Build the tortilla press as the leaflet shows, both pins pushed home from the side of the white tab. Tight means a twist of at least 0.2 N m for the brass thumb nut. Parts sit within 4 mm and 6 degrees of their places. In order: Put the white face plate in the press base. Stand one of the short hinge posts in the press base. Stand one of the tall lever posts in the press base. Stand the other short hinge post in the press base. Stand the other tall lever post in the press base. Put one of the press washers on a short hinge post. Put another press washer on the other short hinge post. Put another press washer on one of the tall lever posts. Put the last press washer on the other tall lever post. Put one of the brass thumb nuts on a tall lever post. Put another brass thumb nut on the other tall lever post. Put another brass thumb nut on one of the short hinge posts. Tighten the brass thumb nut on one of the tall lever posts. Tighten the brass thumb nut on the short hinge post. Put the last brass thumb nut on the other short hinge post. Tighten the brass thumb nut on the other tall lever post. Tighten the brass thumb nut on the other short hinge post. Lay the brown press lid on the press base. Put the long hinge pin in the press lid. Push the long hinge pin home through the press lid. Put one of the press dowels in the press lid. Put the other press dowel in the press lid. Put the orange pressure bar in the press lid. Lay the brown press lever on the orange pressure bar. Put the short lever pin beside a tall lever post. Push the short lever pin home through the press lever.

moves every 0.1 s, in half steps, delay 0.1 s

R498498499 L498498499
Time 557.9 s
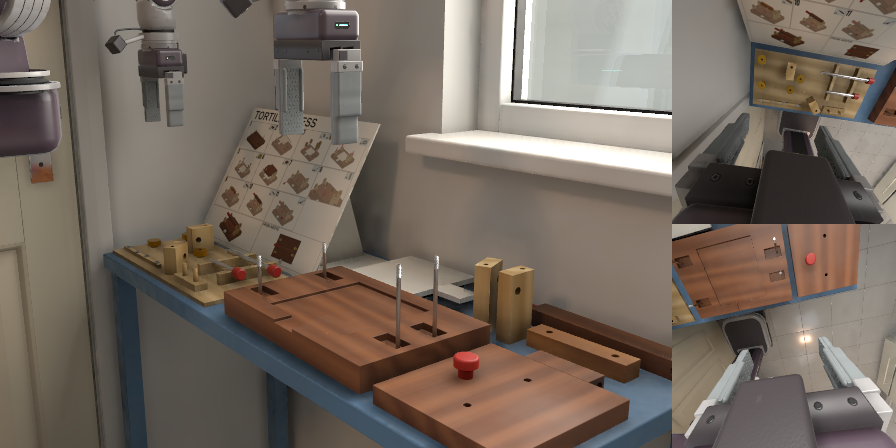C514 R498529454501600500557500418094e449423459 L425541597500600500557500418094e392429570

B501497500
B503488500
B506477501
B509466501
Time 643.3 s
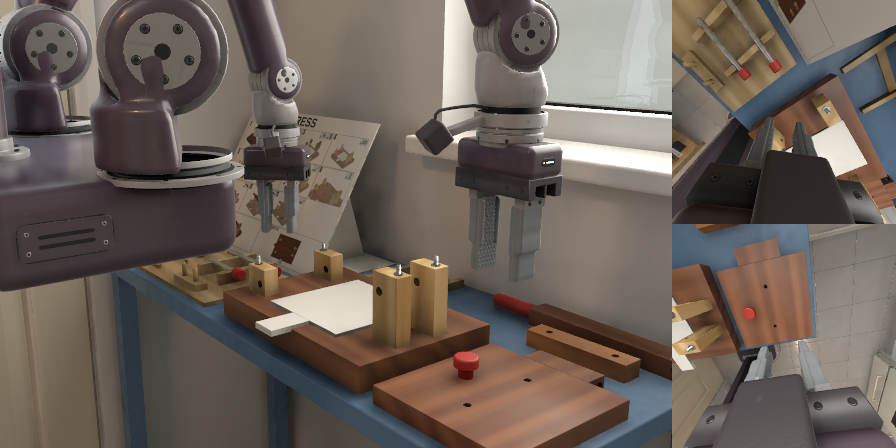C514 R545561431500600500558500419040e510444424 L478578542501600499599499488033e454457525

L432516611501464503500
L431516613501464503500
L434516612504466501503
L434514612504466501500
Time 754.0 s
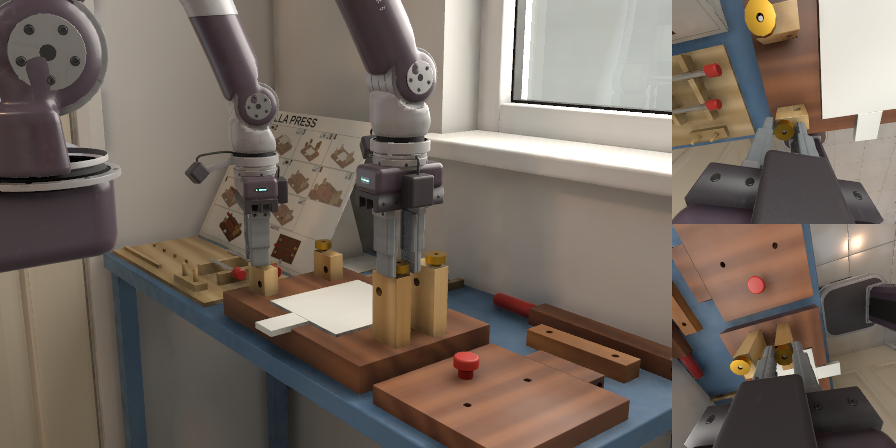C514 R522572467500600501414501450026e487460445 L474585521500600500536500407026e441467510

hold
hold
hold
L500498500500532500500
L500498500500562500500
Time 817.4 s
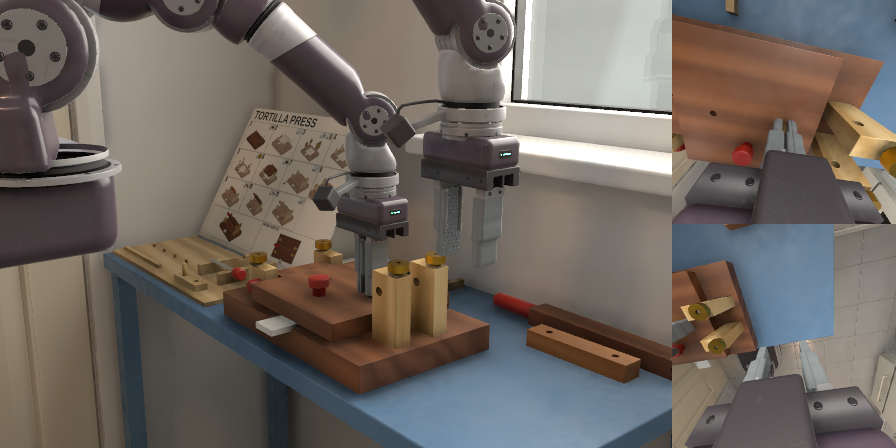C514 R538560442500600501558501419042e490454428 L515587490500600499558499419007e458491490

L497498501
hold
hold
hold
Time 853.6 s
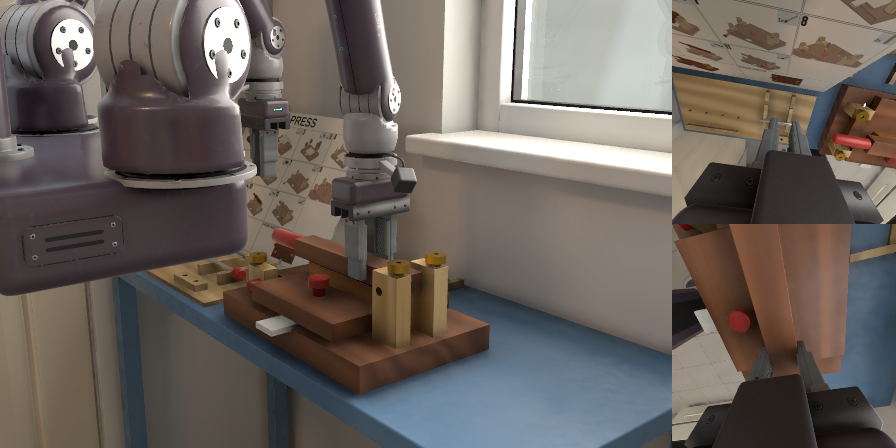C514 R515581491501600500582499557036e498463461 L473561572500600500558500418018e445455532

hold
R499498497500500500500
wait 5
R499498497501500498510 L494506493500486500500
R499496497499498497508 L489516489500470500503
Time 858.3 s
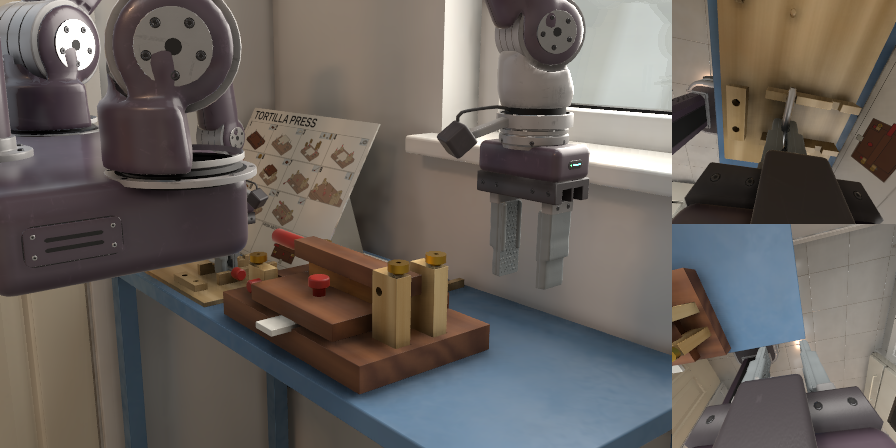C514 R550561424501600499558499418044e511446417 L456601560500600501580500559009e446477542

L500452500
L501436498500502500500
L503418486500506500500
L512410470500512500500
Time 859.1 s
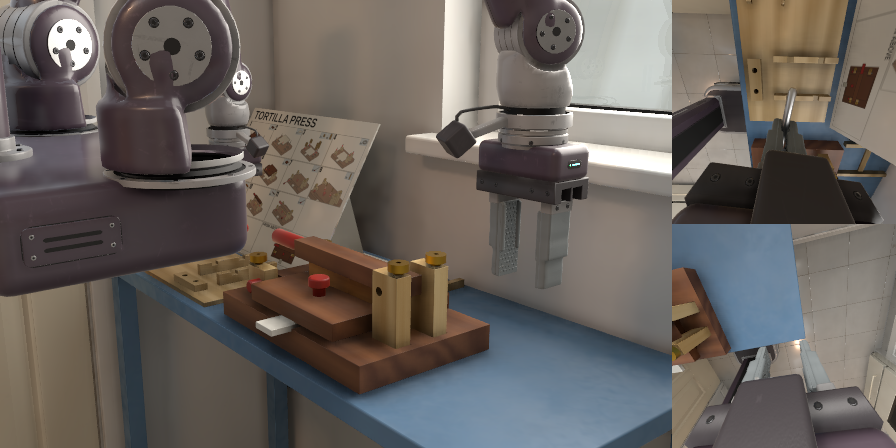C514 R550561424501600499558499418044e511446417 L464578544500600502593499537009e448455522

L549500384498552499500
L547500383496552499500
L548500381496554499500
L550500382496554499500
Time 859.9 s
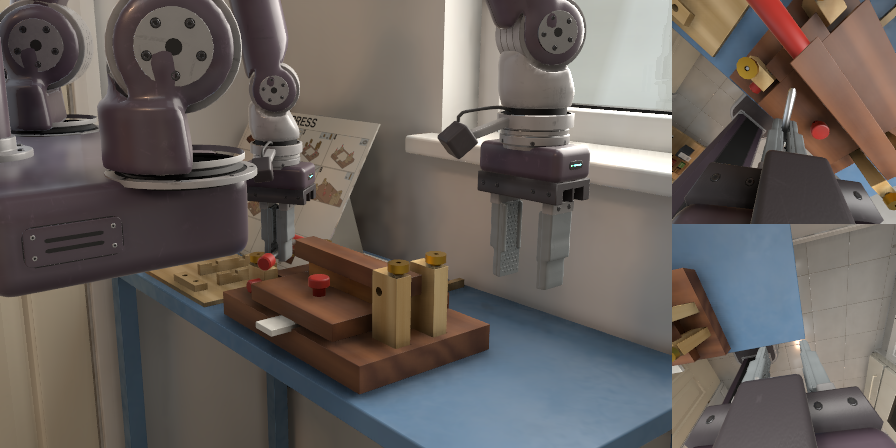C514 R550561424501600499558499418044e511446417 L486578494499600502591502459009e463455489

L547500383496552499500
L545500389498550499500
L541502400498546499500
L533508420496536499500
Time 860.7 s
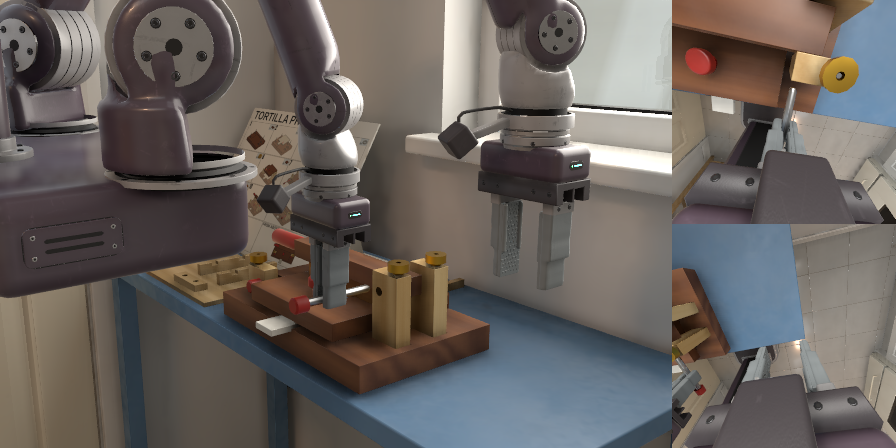C514 R550561424501600499558499418044e511446417 L501581460500600501558501418009e470463469

hold
hold
hold
hold
hold
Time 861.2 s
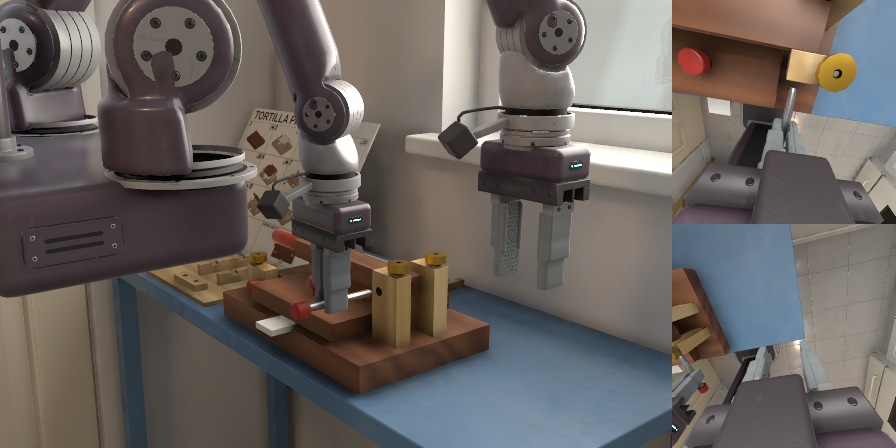C514 R550561424501600499558499418044e511446417 L501582460500600501557501418009e470463469

L495498502
hold
hold
hold
L502498501498500499500
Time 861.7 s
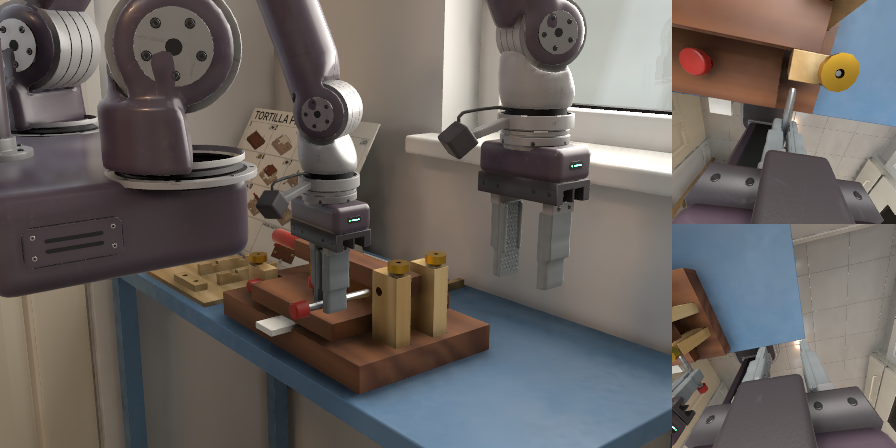C514 R550561424501600499558499418044e511446417 L501582460500600501557501418009e470463469

L506496500498498499500
L509496499496496499500
L508498501
L507498503
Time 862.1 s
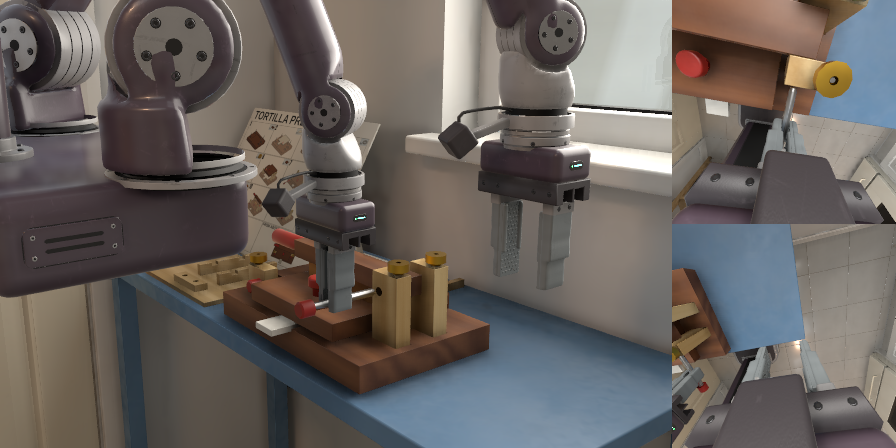C514 R550561424501600499558499418044e511446417 L503581460501600499558499419009e470464470

L507498505
L506498507
L508496507
L508496507
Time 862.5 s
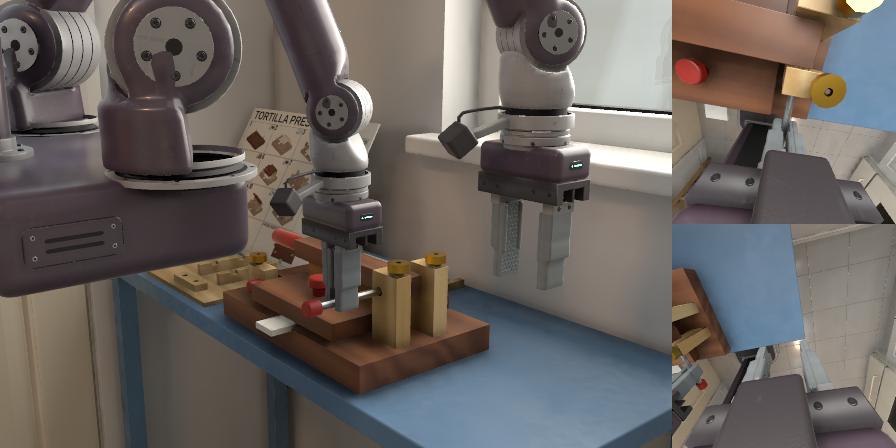C514 R550561424501600499558499418044e511446417 L505581461501600499558499419009e471464471

L508498507
L506498507
L506498507500500500500
L506498507
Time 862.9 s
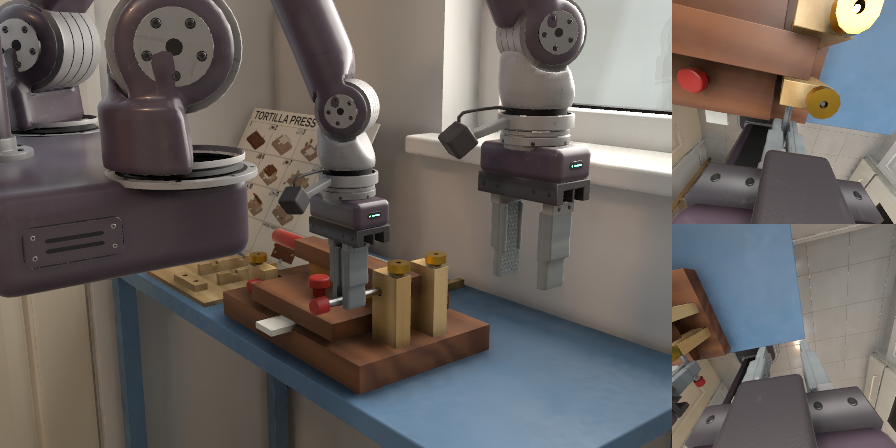C514 R550561424501600499558499418044e511446417 L507581463501600499558499419009e472465472

L506498507
L506498507
L508498507
L508498507
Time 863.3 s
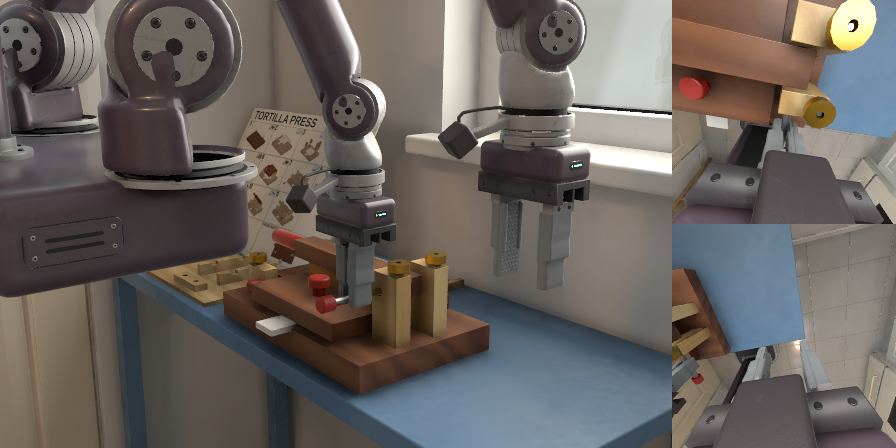C514 R550561424501600499558499418044e511446417 L509581464501600499558499419009e473465473

L506498507
L506498507
hold
L499498502
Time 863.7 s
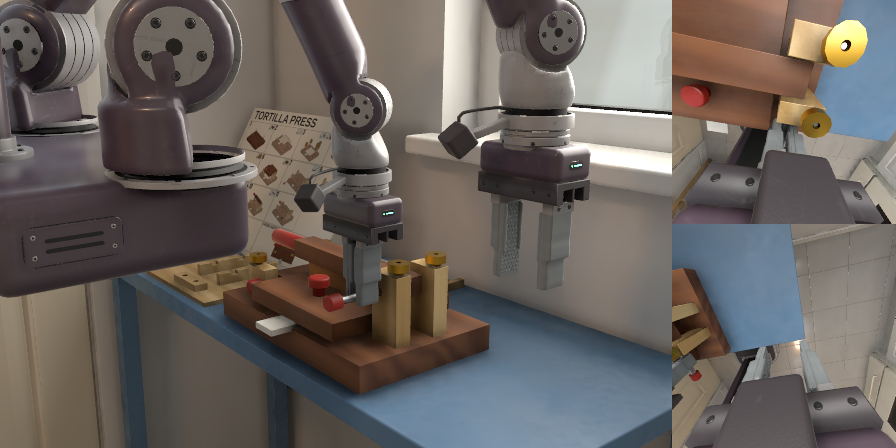C514 R550561424501600499558499418044e511446417 L511581465500600499558499419009e474466474

hold
hold
L501498503
L504498506
hold
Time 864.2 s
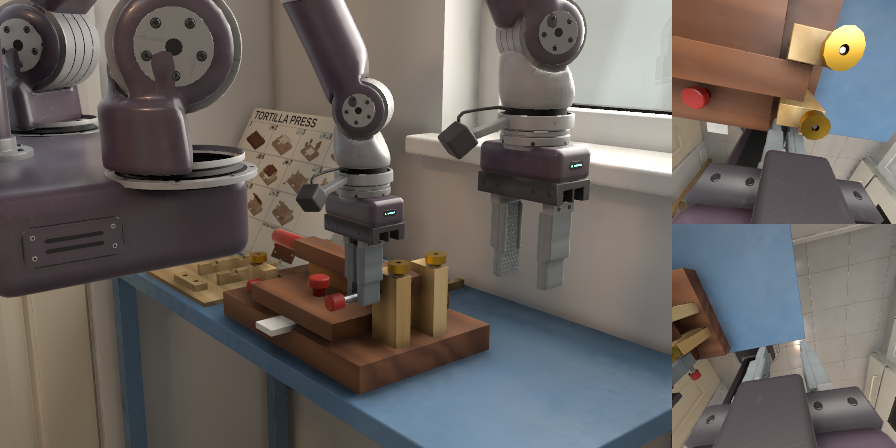C514 R550561424501600499558499418044e511446417 L512581466501600499558499419009e474466474

L499498502500500500510
L498498499500500500507
L498496499
L497484501
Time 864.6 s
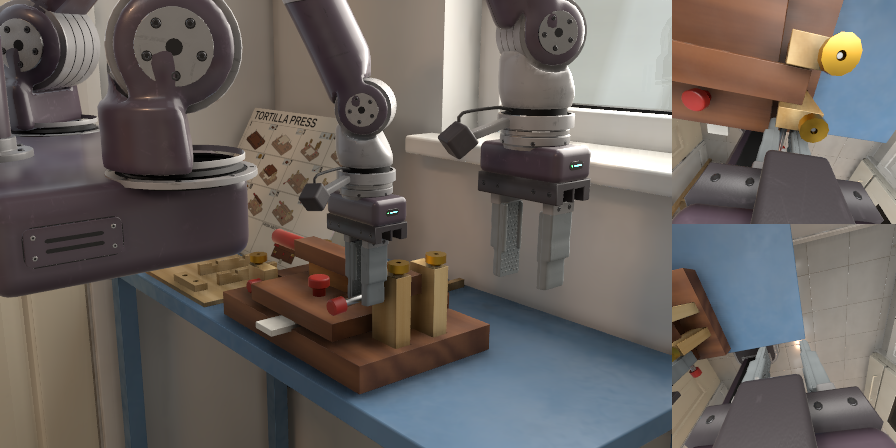C514 R550561424501600499558499418044e511446417 L512581466500600499558499419016e474466474

L492470499500500500495
L474468484495500507500
L451476466491500513497
L436488456487500517500
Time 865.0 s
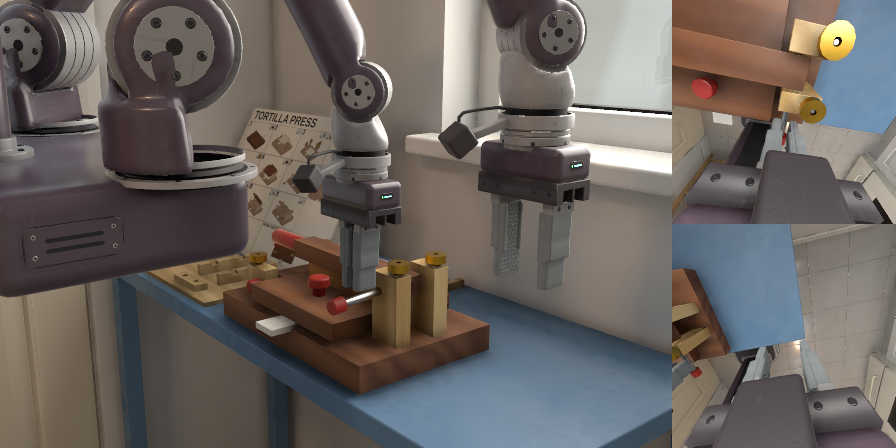C514 R550561424501600499558499418044e511446417 L507575462496600496559499419006e471461474

L430498454486500518500
L448518467491500513500
L474532484
L501528503504500495500
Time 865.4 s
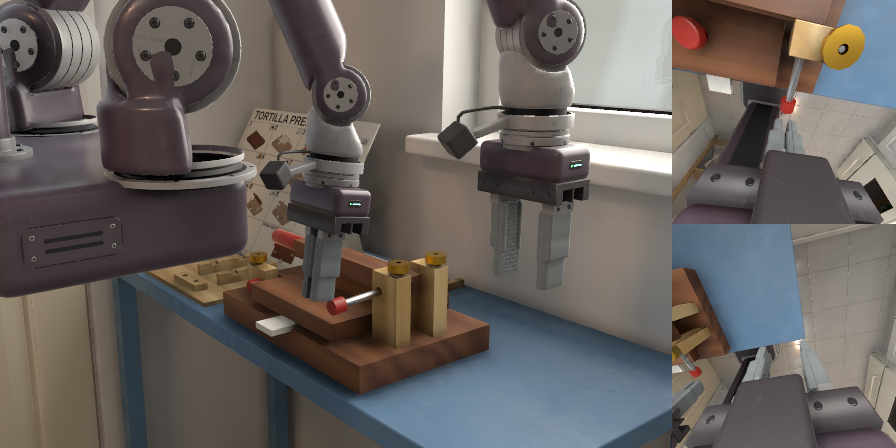C514 R550561424501600499558499418044e511446417 L497579455487599489559499419006e470463471

L518518515510500485500
L524506520512500481500
L525500518512500481500
L517498511
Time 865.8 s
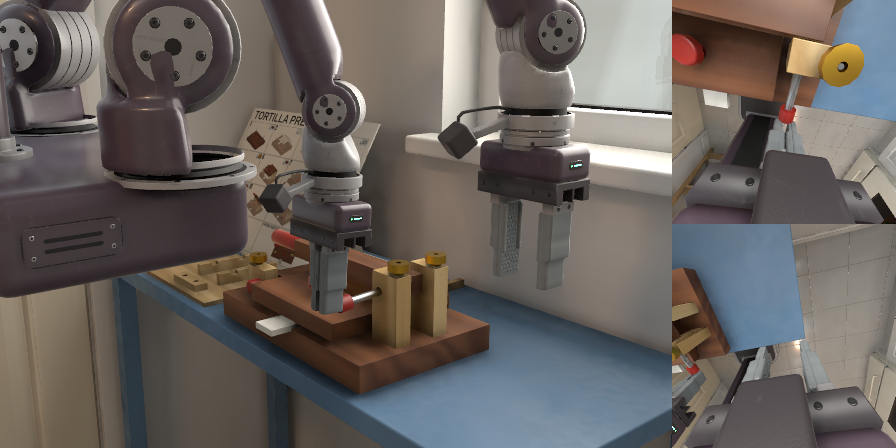C514 R550561424501600499558499418044e511446417 L502581459499600498559499419006e470463470

L505498504503500497500
hold
hold
hold
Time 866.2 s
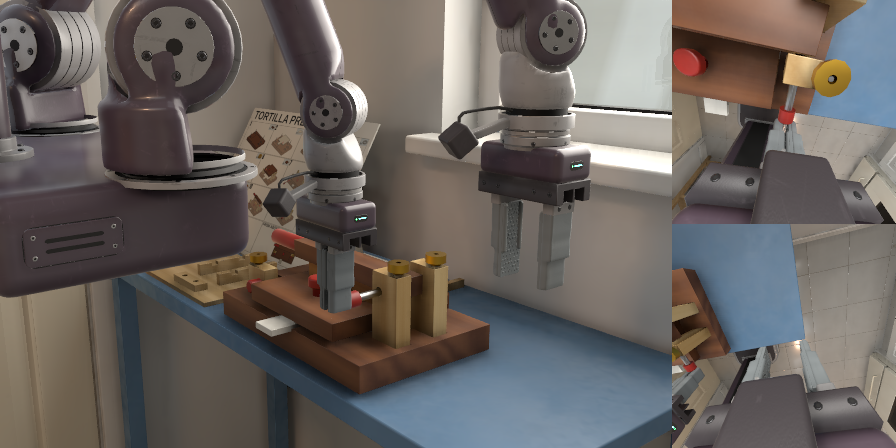C514 R550561424501600499558499418044e511446417 L503581459500600499559499419006e470463469

L501498503
L504498506
L506498507
L508498507
L508500507
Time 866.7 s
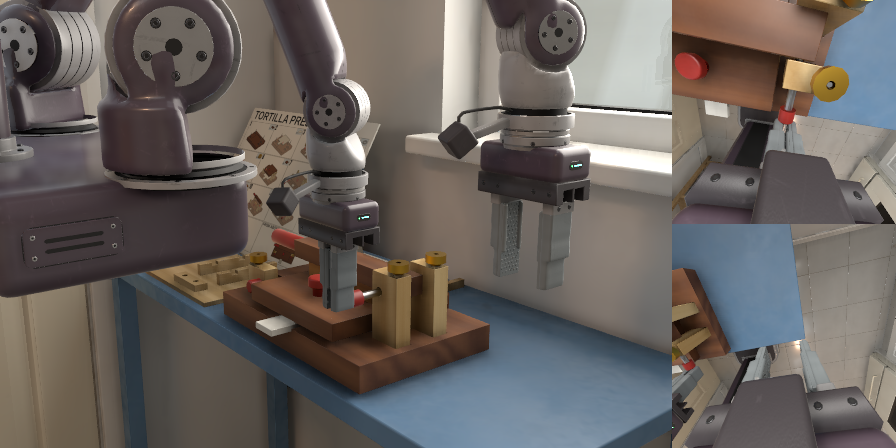C514 R550561424501600499558499418044e511446417 L504581460500600499559499419006e471464470

L506500507
L506498507
L507498509
L507498509
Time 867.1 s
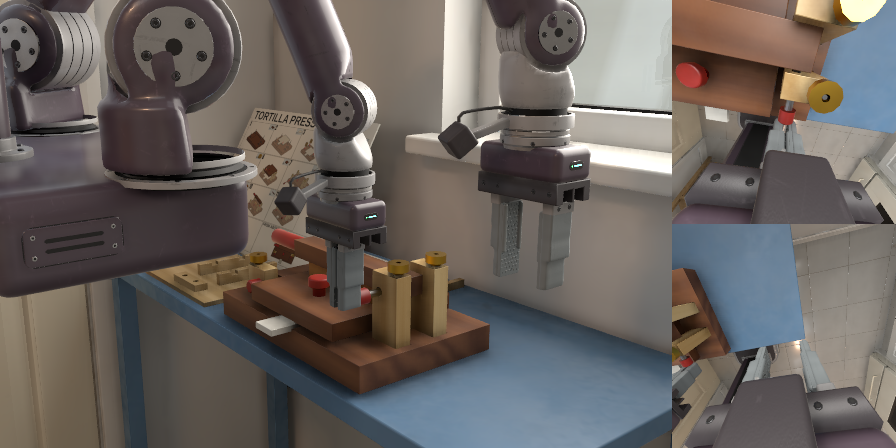C514 R550561424501600499558499418044e511446417 L506581462500600499559499419006e472464471

L506498507
L507498505501500498500
L508498507
L508498507
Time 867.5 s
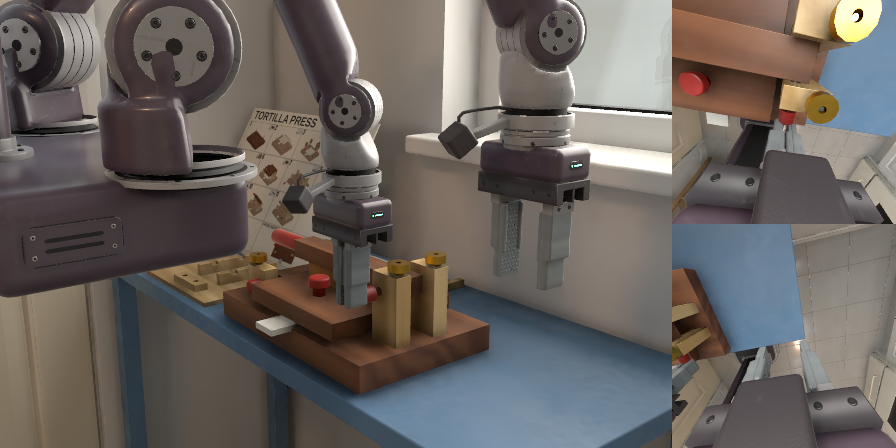C514 R550561424501600499558499418044e511446417 L508581463501600499559499419006e473465472

L506498507
L506500507
L506500507
hold
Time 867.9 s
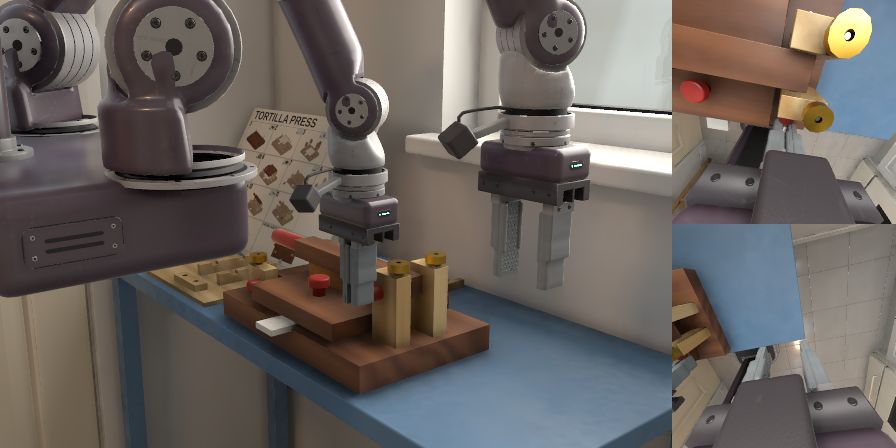C514 R550561424501600499558499418044e511446417 L510581464500600499559499419006e474465473

L499498502500500500500
hold
L499498502501500498500
L500498500
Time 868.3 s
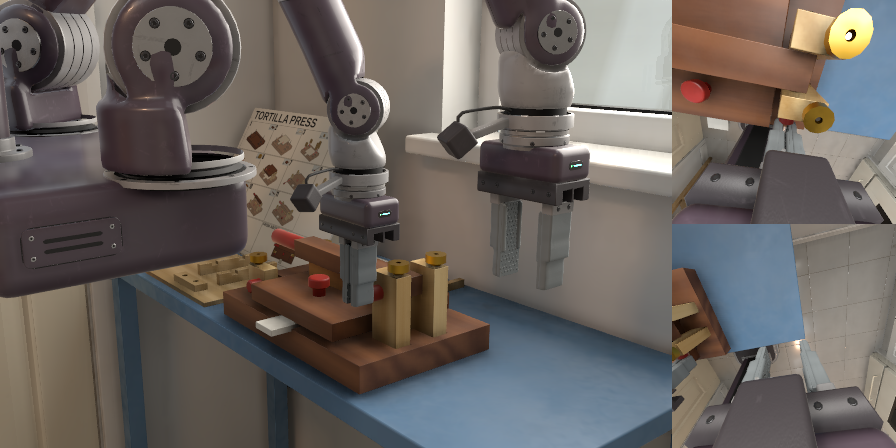C514 R550561424501600499558499418044e511446417 L510581465500600499558500419006e474465473

hold
hold
L496486499
L493472497
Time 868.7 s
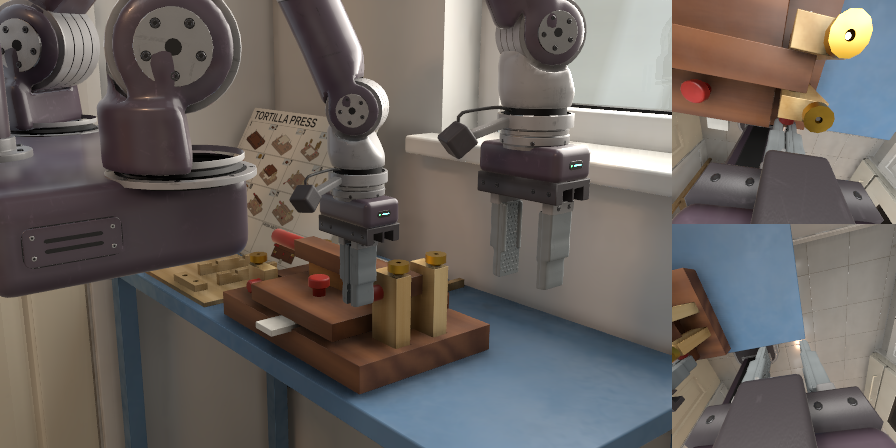C514 R550561424501600499558499418044e511446417 L510581464500600500559499419006e473464473

L481462504
L475460516500500500505
L464470544
L452482574500500500508
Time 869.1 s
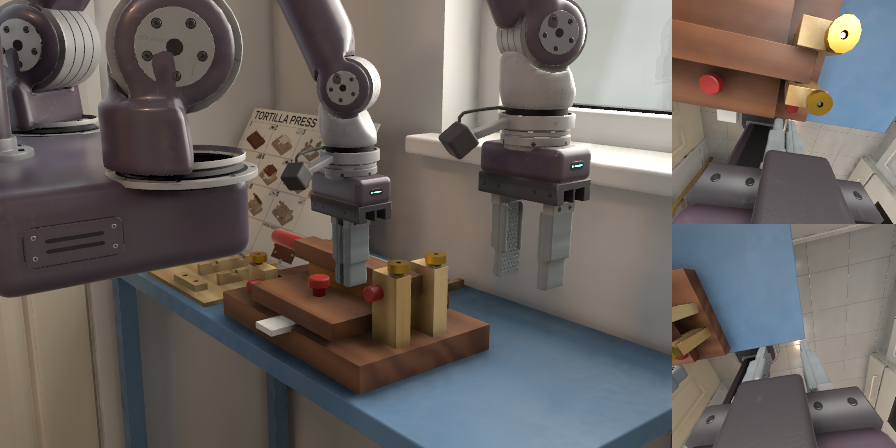C514 R550561424501600500558499418044e511446417 L506573467501600499558499419011e467457476

L444486596
L439488607499500502507
L436486610
L437486609502500501507
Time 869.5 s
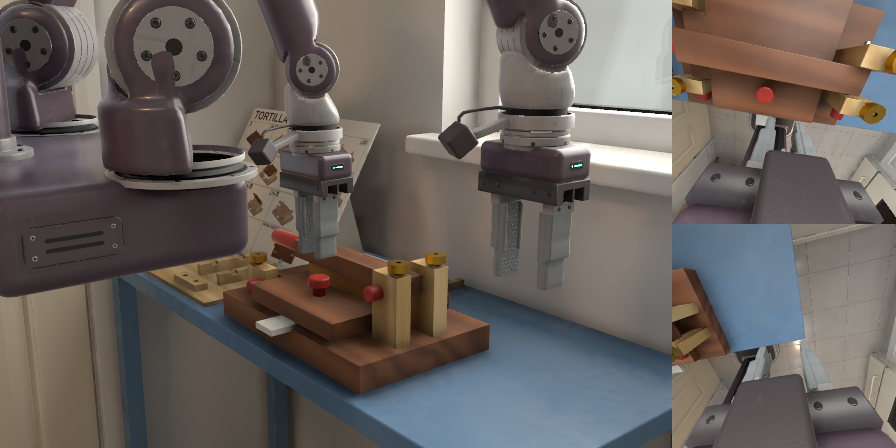C514 R550561424501600500558499418044e511446417 L494570488501600498559498419025e460451490

L437486609
L434488610504500501507
L436488610
L435486612503500503507
